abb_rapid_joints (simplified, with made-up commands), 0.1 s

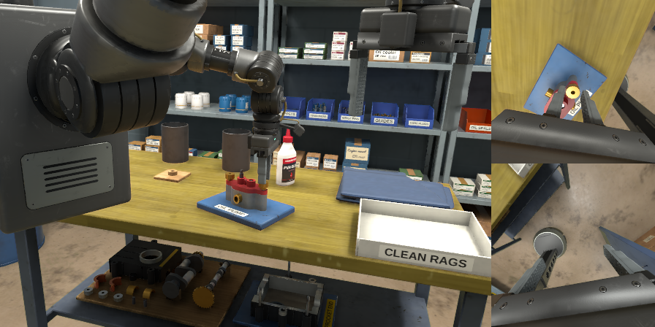R joints 5 135 7 121 -72 43 130, 329 -482 1347, 0 0 -100, 0 -100 0, 110. L joints 98 -13 -119 46 -72 27 88, 619 -4 1083, 0 0 -100, -89 -45 0, 30. Torso joints 887. Camera -160 -701 1422, 68 67 -28, 71 -71 3
T_ROB_R: MoveAbsJ [4.6,134.5,7.2,121.5,-72.2,43.3,129.7], v10, fine, tool0;
T_ROB_R: g_MoveTo 110.0;
T_ROB_L: MoveAbsJ [98.1,-13.3,-118.7,45.9,-72.5,26.7,88.4], v10, fine, tool0;
T_ROB_L: g_MoveTo 30.4;
Set_torso [887.4];

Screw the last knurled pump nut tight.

T_ROB_R: MoveAbsJ [4.6,134.5,7.2,121.5,-72.2,43.2,129.7], v10, fine, tool0;
T_ROB_L: MoveAbsJ [97.5,-13.4,-117.5,44.8,-73.7,25.6,118.7], v50, fine, tool0;
